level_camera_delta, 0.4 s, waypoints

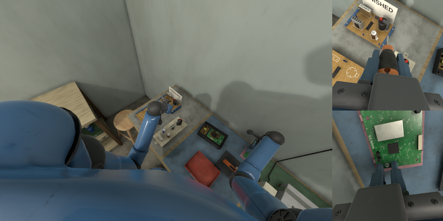R 579 793 210, 1 100 0, -76 1 -65, 16. L 19 595 441, 32 73 60, 89 0 -46, 33. Base. Camera 1622, 0 83 56, 100 0 0

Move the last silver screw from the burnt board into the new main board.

R498487501500500500501 L500500500500500500490
